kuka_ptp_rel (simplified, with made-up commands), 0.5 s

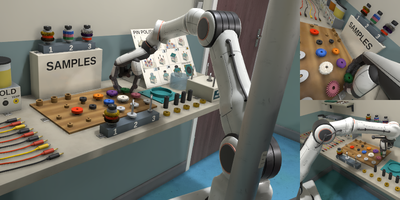R joints 10 35 71 18 71 -96, 757 5 23, 0 0 -100, 62 78 0, 34, tips 21 39 176, 34 94 178, 9 94 177, -14 57 92, -30 56 83. Torso joints 394. Base. Camera -360 558 463, 80 -49 -36, -49 -87 10

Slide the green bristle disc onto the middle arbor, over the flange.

PTP_REL {A1 -0.40, A2 -5.80, A3 3.47, A4 -1.50, A5 1.98, A6 1.28}
GRIP(18.9)
SET_thumb({thumb_x 0.1, thumb_y -1.7, thumb_z 1.2})
SET_index({index_x 0.0, index_y -0.1, index_z 0.1})
SET_middle({middle_x 1.0, middle_y -0.3, middle_z 0.2})
SET_ring({ring_x 0.2, ring_y 1.3, ring_z -6.3})
SET_little({little_x -0.6, little_y 2.5, little_z -5.0})
